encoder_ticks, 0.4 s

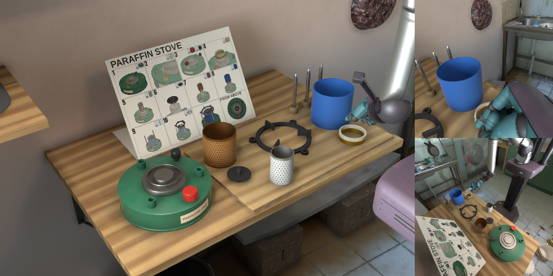R joints 25 57 5 122 8 -54 48, 523 -164 120, 61 21 -76, 38 -92 5, 0, tips 21 44 81, 17 47 124, 6 44 75, -10 40 66, -22 38 60. Torso joints 805. Base. Camera -318 747 868, 73 -40 -56, -51 -86 -4
2338,2696,2100,3434,2139,1434,2590,0,21,44,81,17,47,124,6,44,75,-10,40,66,-22,38,60,805,0,0,2048

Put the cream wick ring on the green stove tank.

2434,2764,2095,3392,2121,1391,2682,0,21,44,81,17,48,125,6,44,75,-10,40,66,-22,38,60,805,0,0,2048
